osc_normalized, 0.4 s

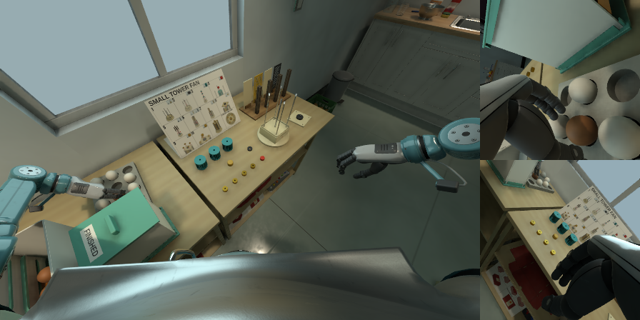R 340 -353 253, 3 2 -100, 51 86 3, 25, tips 15 27 125, 21 67 125, 5 67 125. L 398 493 71, 35 -7 -93, 20 98 0, 52, tips 15 -13 125, 21 -80 126, 4 -80 125. Base. Head -3 55. Camera 109 -4 675, 57 -3 -82, -5 -100 0

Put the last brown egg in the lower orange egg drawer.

[0.000, 0.000, 0.000, 0.000, 0.000, 0.000, 0.47, 0.000, 0.000, 0.000, 0.000, 0.000, 0.000, 0.000, 0.000, 0.000, -0.001, 0.000, -0.138, 0.000, 0.000, 0.000, -0.09, 0.000, 0.000, 0.000, 0.000, 0.000, 0.000, 0.000, 0.000, 0.000, 0.000, 0.000, 0.000, 0.000, 0.000]
